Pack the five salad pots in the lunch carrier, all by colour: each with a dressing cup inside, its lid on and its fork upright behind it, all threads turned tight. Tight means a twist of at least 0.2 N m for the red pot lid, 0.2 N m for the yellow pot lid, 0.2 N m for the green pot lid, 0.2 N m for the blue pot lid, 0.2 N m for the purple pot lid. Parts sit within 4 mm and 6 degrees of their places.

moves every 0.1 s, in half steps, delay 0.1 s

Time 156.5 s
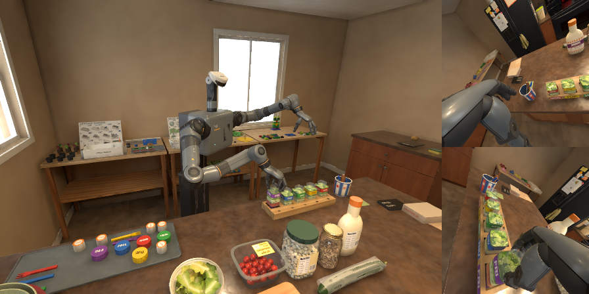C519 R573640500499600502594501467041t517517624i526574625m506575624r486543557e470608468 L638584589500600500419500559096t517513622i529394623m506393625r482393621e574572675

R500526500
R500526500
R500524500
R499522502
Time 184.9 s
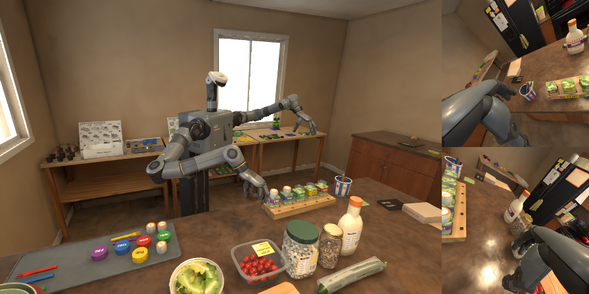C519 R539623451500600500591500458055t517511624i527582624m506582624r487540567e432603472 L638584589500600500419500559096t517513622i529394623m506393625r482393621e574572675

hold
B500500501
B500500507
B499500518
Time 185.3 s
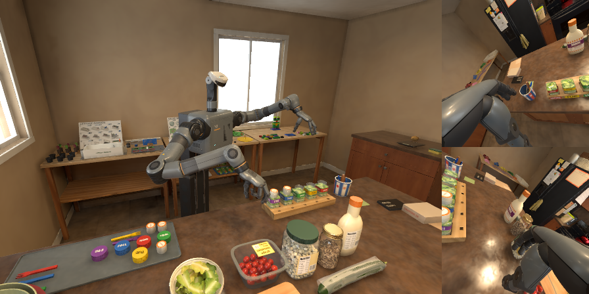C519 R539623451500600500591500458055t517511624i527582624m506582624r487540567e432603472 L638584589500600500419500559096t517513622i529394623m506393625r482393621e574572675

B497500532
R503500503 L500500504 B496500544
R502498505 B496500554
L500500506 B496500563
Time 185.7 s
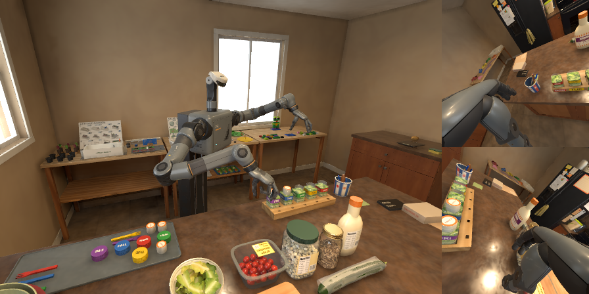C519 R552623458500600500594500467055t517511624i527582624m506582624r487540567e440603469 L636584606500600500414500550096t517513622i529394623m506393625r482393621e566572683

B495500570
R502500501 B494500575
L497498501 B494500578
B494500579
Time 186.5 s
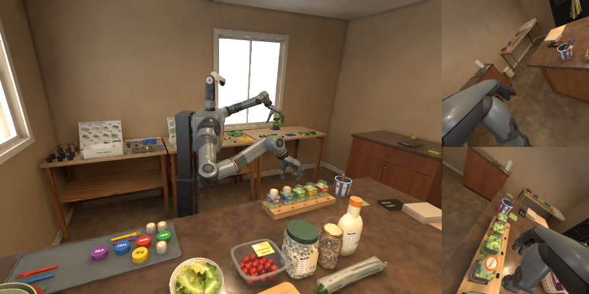C519 R594623504500600500599500510055t517511624i527582624m506582624r487540567e489603466 L608584673500600500400500509096t517513622i529394623m506393625r482393621e513572712

R499500497 B496500552
R499500497 L501500498 B497500542
L503500497 B498500529
R499502497 B499500517
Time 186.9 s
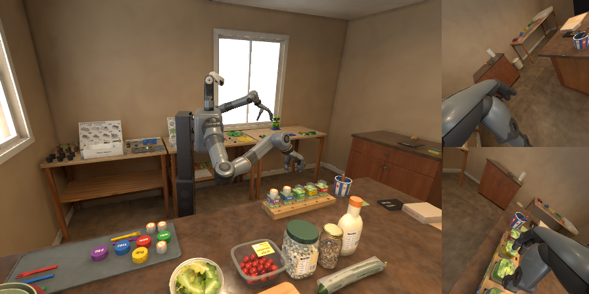C519 R604623524500600500597500525055t517511624i527582624m506582624r487540567e509603471 L591584693500600500400500493096t517513622i529394623m506393625r482393621e488572718

R500502496 L502500494 B501500507
R500500496 B510500511
B523500524
L507502503 B537501541
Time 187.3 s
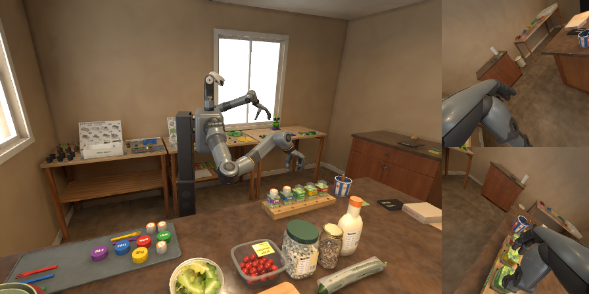C519 R607622527501600500596499528055t517511624i527582624m506582624r487540567e512603472 L590583696501600500400501491096t517513622i529394623m506393625r482393621e487572718

R514506508 L513508510 B548502554
B556503563
B561504567
L497500503 B562504567
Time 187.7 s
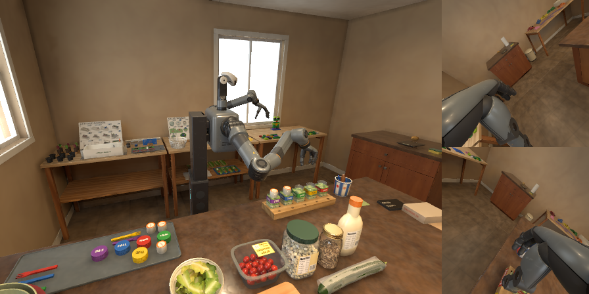C519 R642623560500600500589500546055t517511624i527582624m506582624r487540567e560603487 L593584722500600500404500472096t517513622i529394623m506393625r482393621e486572723

B560503564
B555503558
B547502550
L498498499 B535501538
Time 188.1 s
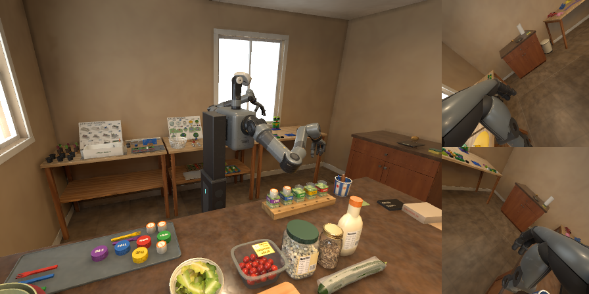C519 R666623591500600500580500560055t517511624i527582624m506582624r487540567e592603504 L590584744500600500410500456096t517513622i529394623m506393625r482393621e485572727

B522501523
R490494492 L492494493
L494494489 B501500495
R493496491 B499500484
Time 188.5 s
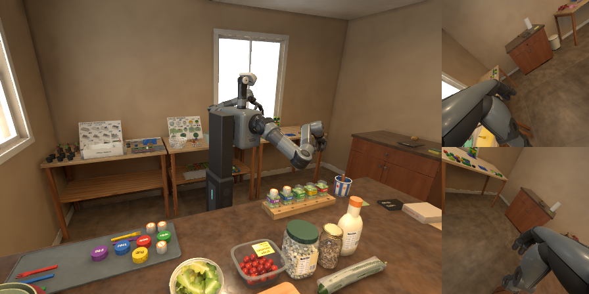C519 R673623604500600500577500564055t517511624i527582624m506582624r487540567e609603515 L590585752500600500413500451096t517513622i529394623m506393625r482393621e484572729

B499500475
R506504500 B500500466
B500500457
R501500498 L503500499 B500500449
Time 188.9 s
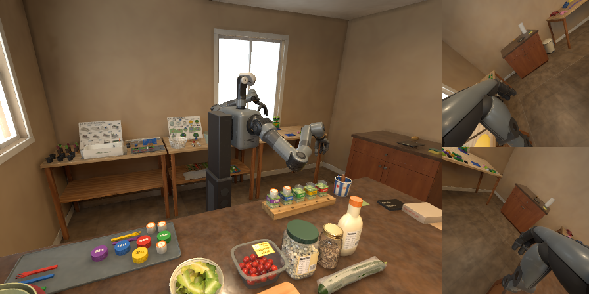C519 R672623591500600500581500558055t517511624i527582624m506582624r487540567e602603509 L601584745500600500409500458096t517513622i529394623m506393625r482393621e493572731

B500500442
R496498494 L498496495 B500500435
R499500497500502500500 B500500429
B500500424
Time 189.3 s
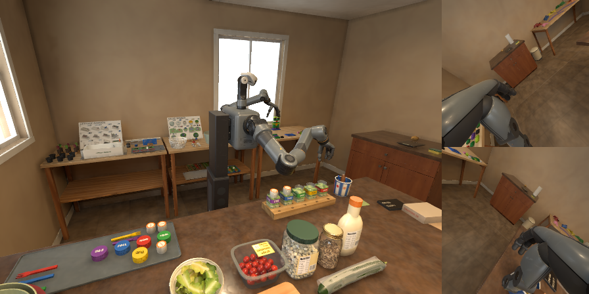C519 R667623565500600500591500543055t517511624i527582624m506582624r487540567e585603498 L624584729500600500403500475096t517513622i529394623m506393625r482393621e514571735

B500500421
L501500498 B500500418
R497500497 B500500417
B500500416
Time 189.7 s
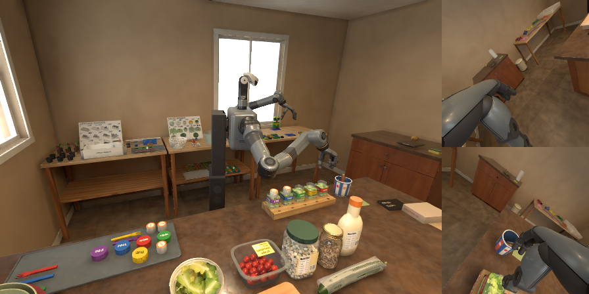C519 R654623533500600500598500520055t517511624i527582624m506582624r487540567e559603487 L651584702500600500400500498096t517513622i529394623m506393625r482393621e544571734

B500501417
B500501420
R501498503 B500501423
B500501428
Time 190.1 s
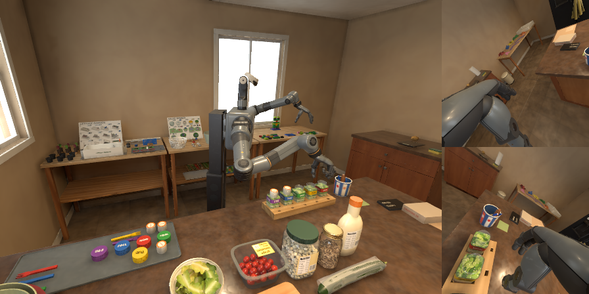C519 R630623501500600500600500493055t517511624i527582624m506582624r487540567e522603482 L672584665500600500403500525096t517513622i529394623m506393625r482393621e582571722

B500501433
B501501440
L499500502 B501501447
B500501455
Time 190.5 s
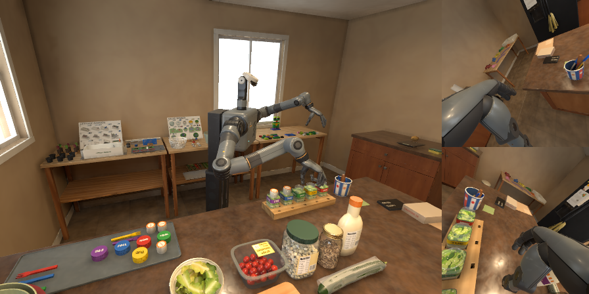C519 R611623484500600500597500476055t517511624i527582624m506582624r487540567e504603483 L680584639500600500409500541096t517513622i529394623m506393625r482393621e598571712

R501500503 L500500504 B500501464
B500501474
R501498503 B500501483
R504500502500498500500 L500502504 B500501492
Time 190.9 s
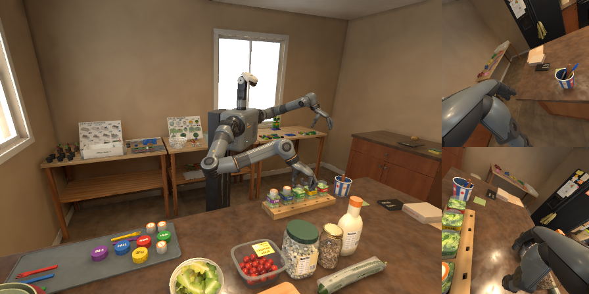C519 R599623477500600500594500467055t517511624i527582624m506582624r487540567e491603486 L683584624500600500413500550096t517513622i529394623m506393625r482393621e610571703

R504500502
hold
hold
hold
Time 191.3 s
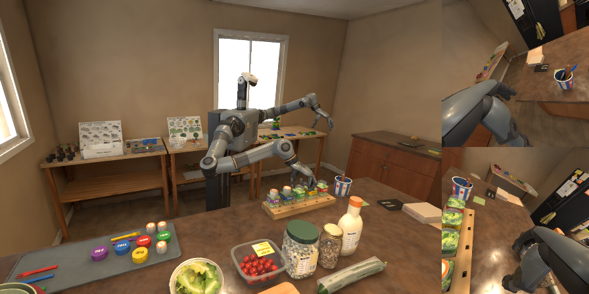C519 R598623476500600500594500467055t517511624i527582624m506582624r487540567e490603487 L683584623500600500414500551096t517513622i529394623m506393625r482393621e611572702

R498500499
hold
hold
R464506483500508500500t500499500i500502500m500502500 B500500500
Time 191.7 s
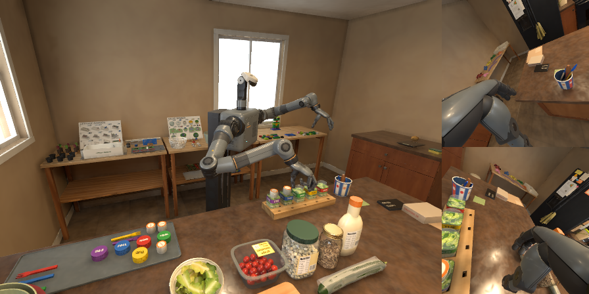C519 R598623476500600500594500467055t517511624i527582624m506582624r487540567e490603487 L683584623500600500414500550096t517513622i529394623m506393625r482393621e611572702

R426512465500516500500t500496500i500504500m500504500
R399516452500522500500
R384518446500526500500
R379520442500530500500i500501500
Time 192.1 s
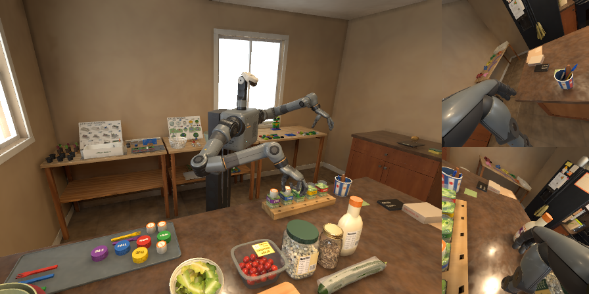C519 R582625468501600500589500455061t517508624i527585625m506586624r487540567e478604493 L683584623500600500414500550096t517513622i529394623m506393625r482393621e611572702

R381520443499532502500
R380520445501532503500
R379520446501534503500
R375522451499538502500
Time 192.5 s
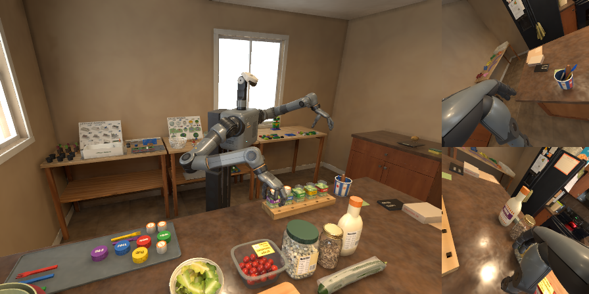C519 R554630454501600501575500433062t517507624i527586625m506586624r487540567e460607512 L683584623500600500414500550096t517513622i529394623m506393625r482393621e611572702

R373522457499540502500
R371520467500542500500
R370520475500542500500
R370522486501542503500
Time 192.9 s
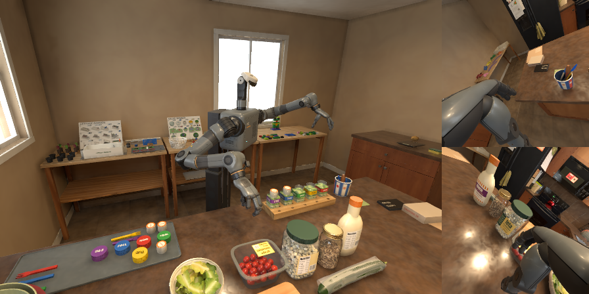C519 R530633447501600500555500416062t517507624i527586625m506586624r487540567e453609525 L683584623500600500414500550096t517513622i529394623m506393625r482393621e611572702

R368522496501544503500
R368522505500544500500
R368522511500542500500
R371522521501540503500e517524580
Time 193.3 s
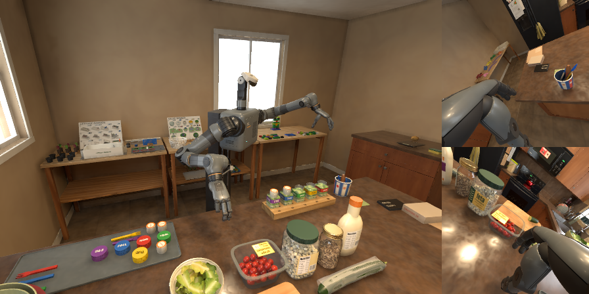C519 R498638446501600500522500402062t517507624i527586625m506586624r487540567e449610547 L683584623500600500414500550096t517513622i529394623m506393625r482393621e611572702

R370522527501540503500e529532577
R373524530500536500500e539536570
R375524531500534500500e530522560
R375524531502532501500
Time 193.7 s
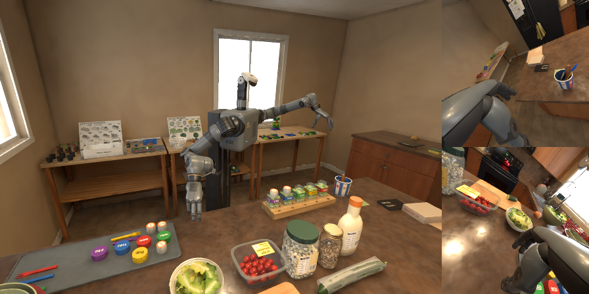C519 R473642451501600500498500400062t517507624i527586625m506586624r487540567e454615559 L683584623500600500414500550096t517513622i529394623m506393625r482393621e611572702

R373524530501530503500
R375524531501528503500
R382524530500526500500
R406526524500522500500
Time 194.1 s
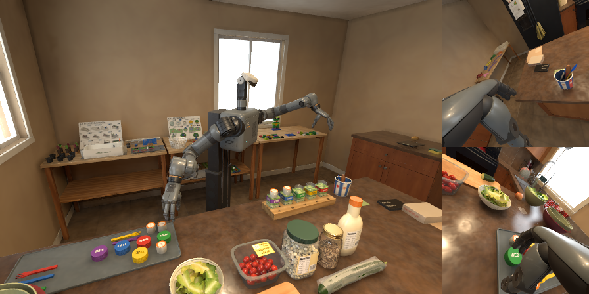C519 R446647457500600500476500403062t517507624i527586625m506586624r487540567e456615569 L683584623500600500414500550096t517513622i529394623m506393625r482393621e611572702

R433528516499516502500
R467518508
R491506501
hold
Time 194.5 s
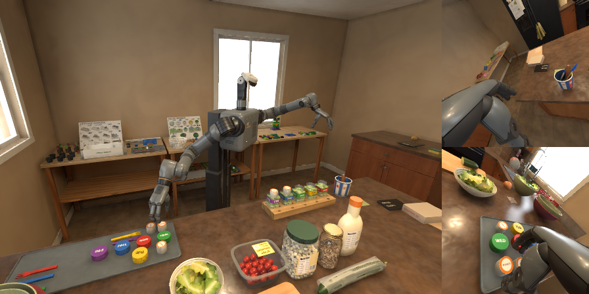C519 R434651460500600500467500406062t517507624i527586625m506586624r487540567e457614571 L683584623500600500414500550096t517513622i529394623m506393625r482393621e611572702

hold
R500506496t500503500i500497500m500497500
R497514492501500498500t500505500i499495500m500495500
R497524490t500505500m500495500
